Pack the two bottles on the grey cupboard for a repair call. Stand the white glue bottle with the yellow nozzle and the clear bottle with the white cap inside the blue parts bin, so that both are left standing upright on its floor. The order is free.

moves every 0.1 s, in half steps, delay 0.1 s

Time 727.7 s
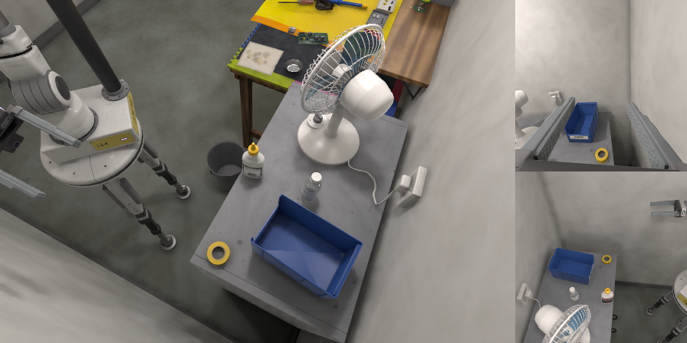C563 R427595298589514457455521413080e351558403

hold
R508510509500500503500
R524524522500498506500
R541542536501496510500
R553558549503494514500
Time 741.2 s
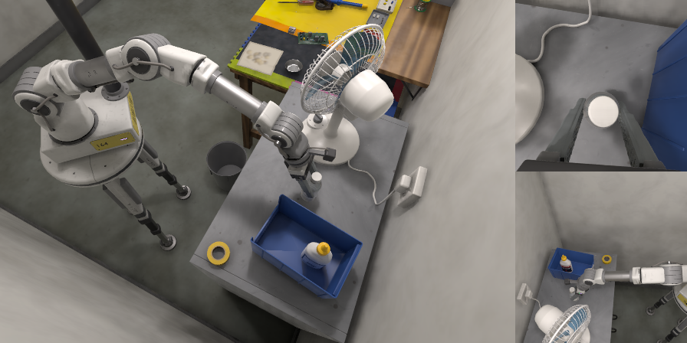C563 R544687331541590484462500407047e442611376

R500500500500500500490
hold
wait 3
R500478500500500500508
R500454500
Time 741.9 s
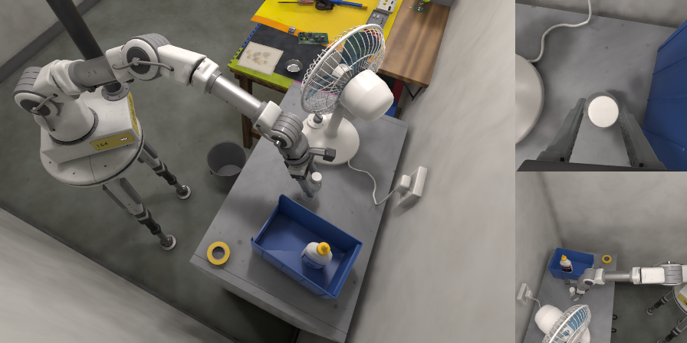C563 R544686331541590484462500407047e442610376

R499424499e491482508
R499404496500502500500e493486513
R494394491500504500500e496486507
R489394477500504500500e493486496
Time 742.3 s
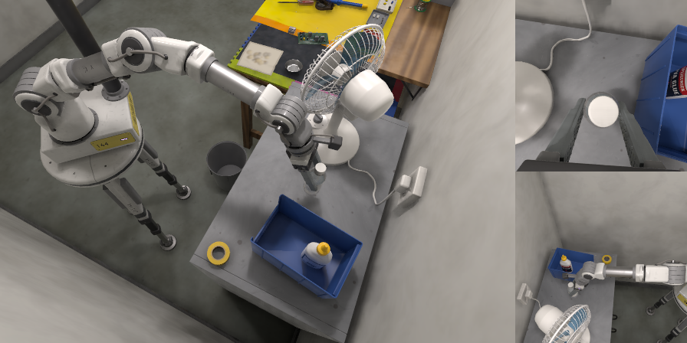C563 R543668330540590483461500408047e441607378

R478404454500504500500e490482479
R467424434500506500500
R456450415500506500500
R452474405500506500500
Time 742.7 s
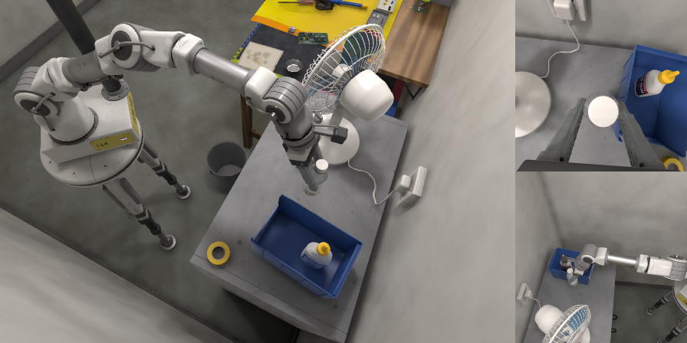C563 R537651318540590482458500409047e438602372

R450496400500506500500
R452506405500506500500
R459508423
R471508444
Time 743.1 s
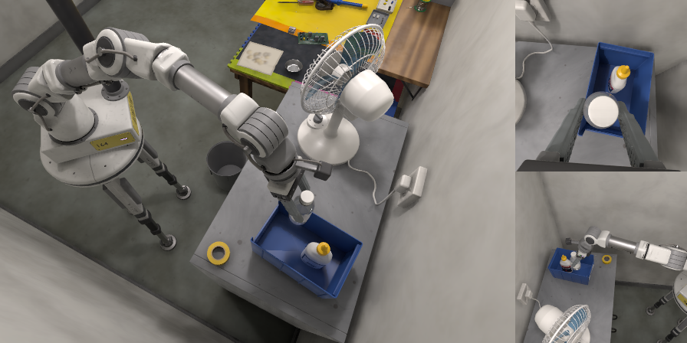C563 R527651298539590481454501411047e435599364

R486504472
R495502489
hold
hold
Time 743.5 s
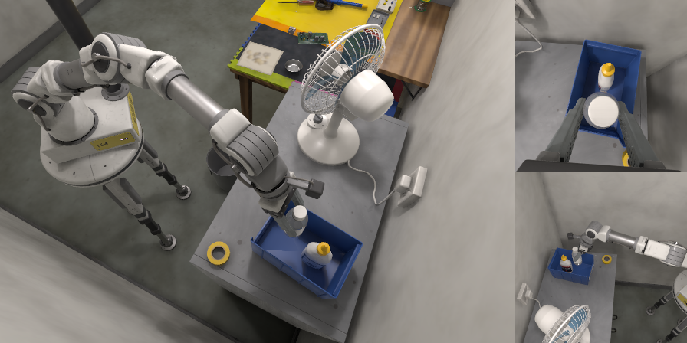C563 R525652295539590480454500411047e435599362

R500522500
R500546500
R501572501
R500584500
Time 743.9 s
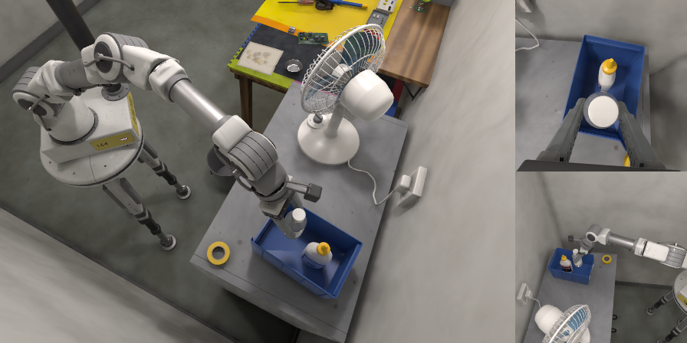C563 R525661295539590480454500411047e436601363

R500592500
R500588500e517530512
R499578501e517528509
R499566501e511522503
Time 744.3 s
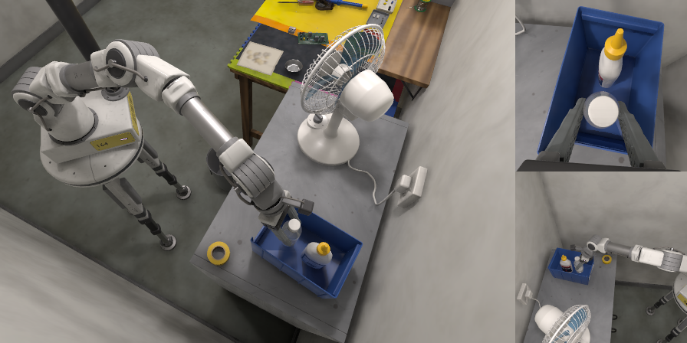C563 R525677295539590480454500411047e438605364

R499544499
R500528500
R500514500
hold
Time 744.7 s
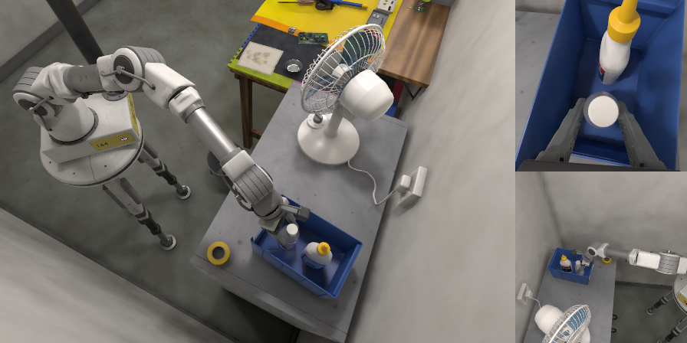C563 R525686295539590480454500411047e440609364

hold
R500502500500502500521
hold
hold
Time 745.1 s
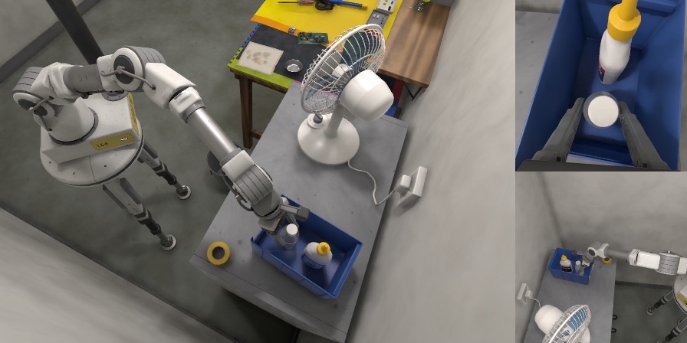C563 R525686295539590480454500411059e440609365

hold
R496488501
R491470503
R487446507
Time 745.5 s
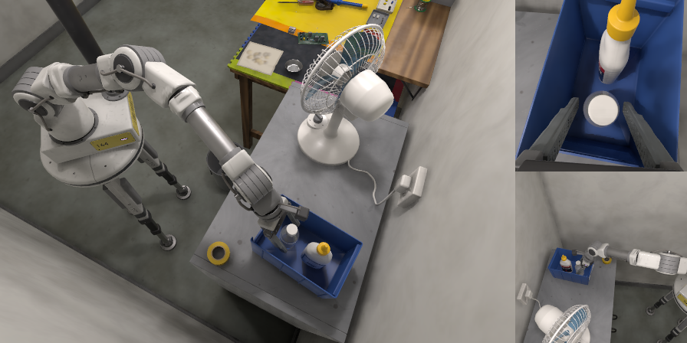C563 R525685295539590480454500411068e440608365

R481430510
R477418514
R474408514
R473402512
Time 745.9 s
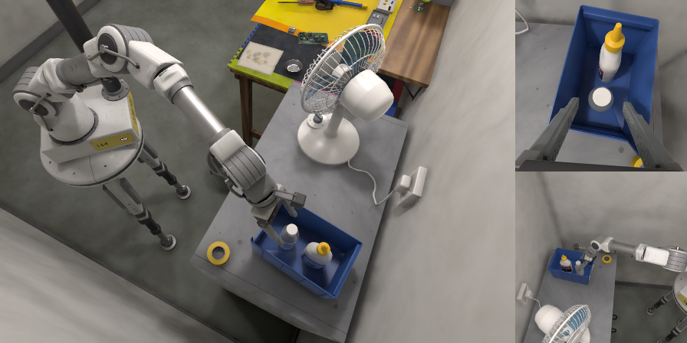C563 R521670297539590480454500411068e436599368

R474400514
R476416512500500503512
R481434510
R490460507500498500500
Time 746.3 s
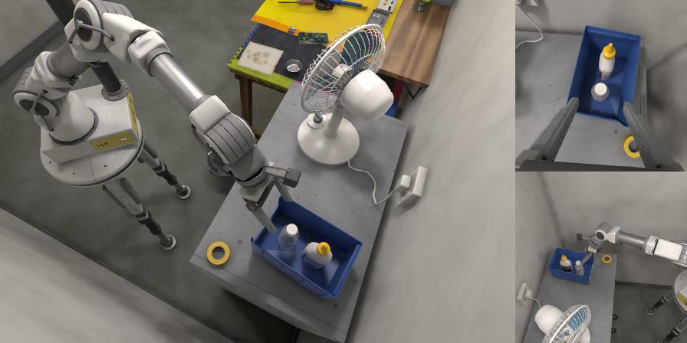C563 R515649300539590480454500411080e429588372

hold
hold
hold
hold
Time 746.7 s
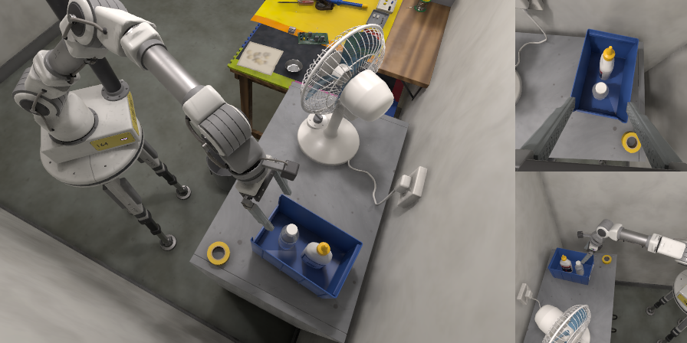C563 R515647300539590480454500411080e428587372

hold
hold
hold
hold
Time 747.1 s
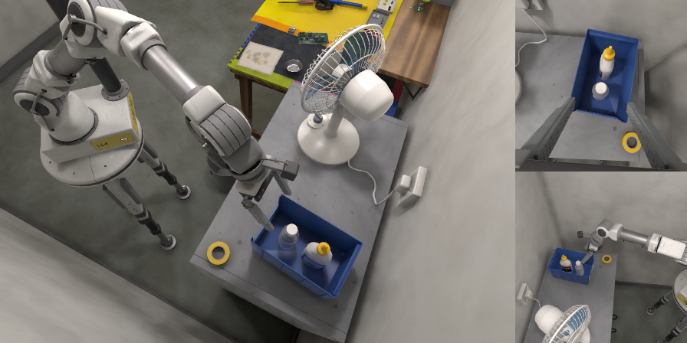C563 R515647300539590480454500411080e428587372

hold
hold
hold
hold
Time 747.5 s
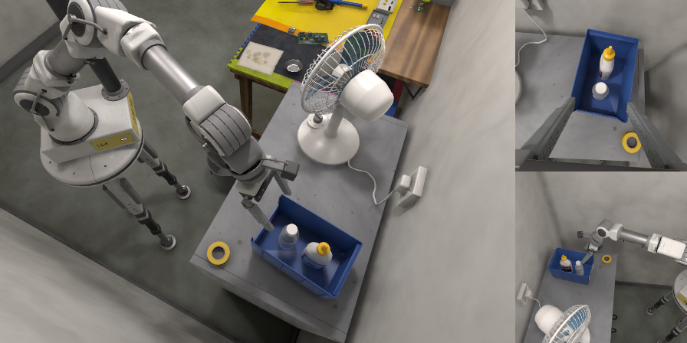C563 R515647300539590480454500411080e428587372

done
